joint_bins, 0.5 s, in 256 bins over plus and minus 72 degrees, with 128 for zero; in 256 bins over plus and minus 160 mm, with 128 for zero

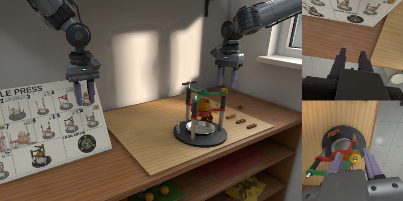R joints -55 22 -38 127 47 -63 71, 39 -171 234, 0 0 -100, -97 -24 0, 46. L joints -31 79 -32 122 -34 -38 102, 140 379 237, 0 0 -100, 0 -100 0, 30. Torso joints 774. Base. Camera -580 556 505, 80 -48 -36, -51 -86 -1

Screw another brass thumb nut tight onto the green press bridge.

126 134 173 120 30 131 116 125 128 128 128 128 128 128 128 82 128 128 128 128
